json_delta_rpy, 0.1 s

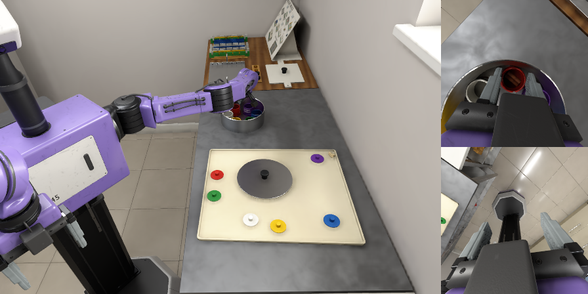R 401 -137 369, 0 0 -100, 0 -100 0, 94. L 0 827 60, -51 16 -85, 30 95 0, 46. Base. Camera 840 -132 857, -54 54 -64, 74 67 -6

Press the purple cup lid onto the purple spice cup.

{"left": {"position": {"x": 0.0, "y": 0.0, "z": 15.0}}}
